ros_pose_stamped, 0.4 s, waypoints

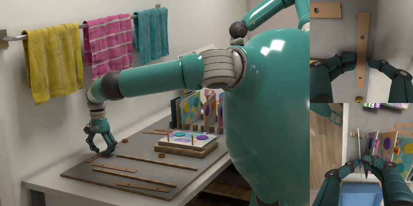R 370 -195 198, 7 6 -100, 85 52 9, 9, tips 0 -13 145, 12 12 146, -12 13 147. L 562 346 15, 0 1 -100, 94 33 0, 27, tips 0 23 130, 12 -21 131, -12 -21 131. Base. Camera -927 1153 655, 78 -57 -26, -60 -80 -7
right_pose: {position: {x: 0.3699, y: -0.1950, z: 0.1979}, orientation: {x: 0.488, y: 0.872, z: 0.042, w: 0.018}}
right_gripper: {position: 0.0087}
right_thumb: {thumb_x: 0.0000, thumb_y: -0.0134, thumb_z: 0.1453}
right_index: {index_x: 0.0115, index_y: 0.0121, index_z: 0.1462}
right_middle: {middle_x: -0.0115, middle_y: 0.0126, middle_z: 0.1468}
left_pose: {position: {x: 0.5617, y: 0.3463, z: 0.0154}, orientation: {x: -0.579, y: -0.815, z: -0.002, w: 0.003}}
left_gripper: {position: 0.0271}
left_thumb: {thumb_x: 0.0000, thumb_y: 0.0229, thumb_z: 0.1297}
left_index: {index_x: 0.0115, index_y: -0.0213, index_z: 0.1310}
left_middle: {middle_x: -0.0115, middle_y: -0.0213, middle_z: 0.1311}
base: {forward: 0.0000, left: 0.0000, turn_left: 0.000}

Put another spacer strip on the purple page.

right_pose: {position: {x: 0.3698, y: -0.1952, z: 0.1973}, orientation: {x: 0.488, y: 0.872, z: 0.042, w: 0.017}}
right_gripper: {position: 0.0089}
right_thumb: {thumb_x: 0.0000, thumb_y: -0.0137, thumb_z: 0.1454}
right_index: {index_x: 0.0115, index_y: 0.0125, index_z: 0.1464}
right_middle: {middle_x: -0.0115, middle_y: 0.0122, middle_z: 0.1463}
left_pose: {position: {x: 0.5617, y: 0.3463, z: 0.0114}, orientation: {x: -0.579, y: -0.815, z: -0.003, w: 0.002}}
left_gripper: {position: 0.0207}
left_thumb: {thumb_x: 0.0000, thumb_y: 0.0159, thumb_z: 0.1297}
left_index: {index_x: 0.0115, index_y: -0.0162, index_z: 0.1309}
left_middle: {middle_x: -0.0115, middle_y: -0.0162, middle_z: 0.1308}
base: {forward: -0.0001, left: -0.0002, turn_left: 0.000}
